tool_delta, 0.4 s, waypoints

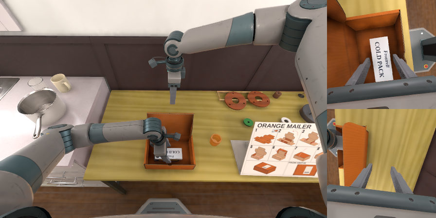R 44 515 477, 1 100 -1, 1 1 100, 60. L 25 731 279, 26 97 0, 0 0 -100, 75. Base. Head 0 52. Camera 1585, 0 79 61, 100 0 0

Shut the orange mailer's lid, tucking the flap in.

R500500501499501500500 L501500500499500501500 B500500500 E502500
